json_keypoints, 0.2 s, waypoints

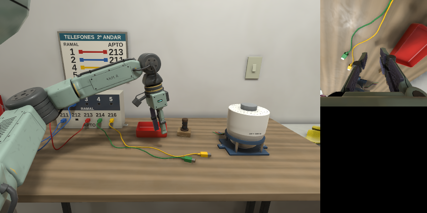R 744 -169 89, 10 -17 -98, 87 50 0, 34. Base. Camera 134 -243 362, 95 12 -29, 13 -99 1
{"arm": {"points": [732.2, -149.4, 207.0, 720.3, -182.8, 89.2, 767.0, -155.7, 89.2]}, "base": [0.0, 0.0, 0.000]}

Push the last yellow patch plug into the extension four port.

{"arm": {"points": [717.5, -226.2, 204.9, 695.5, -253.4, 87.0, 748.2, -242.1, 86.9]}, "base": [0.5, 0.1, 0.000]}
